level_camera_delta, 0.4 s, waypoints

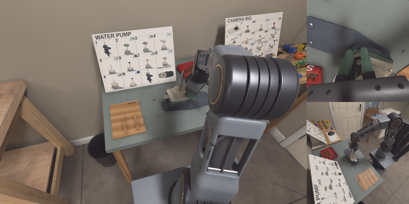R 184 494 478, -4 100 2, -65 -1 -76, 15. Base. Head -14 49. Camera 590, 0 75 66, 100 0 0

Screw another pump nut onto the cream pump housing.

R504500513503391498500 B500500500
